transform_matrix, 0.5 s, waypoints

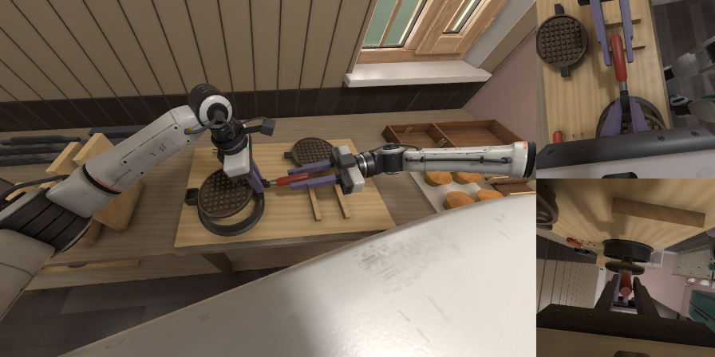R 393 -186 126, 24 94 -23, -97 24 -1, 34. L 417 -93 110, -7 -28 -96, -97 25 0, 18. Base. Head -19 54. Camera 140 -24 533, 56 -19 -81, -32 -95 0
right matrix: -0.047 -0.970 0.238 0.393 -0.222 0.242 0.945 -0.186 -0.974 -0.009 -0.227 0.126; gripper: 0.034
left matrix: -0.236 -0.969 -0.073 0.417 -0.929 0.247 -0.275 -0.093 0.285 0.003 -0.959 0.110; gripper: 0.018
base: 0.000 0.000 0.000
head: -0.330 0.943

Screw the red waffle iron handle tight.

right matrix: 0.858 -0.452 0.242 0.393 -0.320 -0.103 0.942 -0.185 -0.401 -0.886 -0.233 0.127
left matrix: -0.232 -0.970 -0.077 0.416 -0.927 0.245 -0.284 -0.093 0.294 0.006 -0.956 0.112; gripper: 0.000
